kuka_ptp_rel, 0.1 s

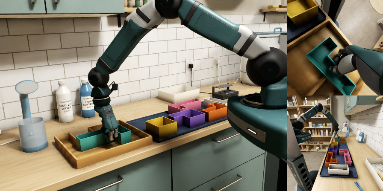R joints 26 49 89 45 -149, 549 -274 44, 30 -49 -82, -45 68 -57, 7, tips 16 38 124, 22 60 102, 5 61 108. Torso joints 745. Base. Camera 500 698 441, -11 -96 -25, -99 12 -4

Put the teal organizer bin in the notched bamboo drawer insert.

GRIP(16.3)
SET_thumb({thumb_x 0.4, thumb_y 1.7, thumb_z -0.6})
SET_middle({middle_x 0.0, middle_y 1.1, middle_z 0.0})
